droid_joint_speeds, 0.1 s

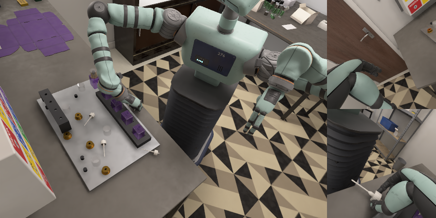R joints 92 76 -105 110 152 -58 -55, 385 -208 17, -26 -5 -97, -15 99 -1, 8, tips 13 25 104, 13 54 105, 5 37 62. L joints 98 92 -45 134 127 -110 104, 413 227 311, 0 0 -100, -100 0 0, 81, tips 13 10 103, 18 -89 104, 3 -90 105. Torso joints 185. Base. Camera 905 119 784, -60 -22 -77, -49 86 14

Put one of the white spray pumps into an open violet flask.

[0.15, 0.17, 0.10, 0.14, 0.10, -0.19, 0.13, 1.00, 0.000, 0.000, 0.000, 0.000, 0.000, 0.000, 0.000, 0.001, -0.013, 0.00, 0.00, 0.00, 0.00, 0.00, 0.00, 0.00, 0.00, 0.000, 0.000, 0.000, 0.000, 0.000, 0.000, 0.000, 0.000, 0.000, 0.000, 0.000, 0.000, 0.00]
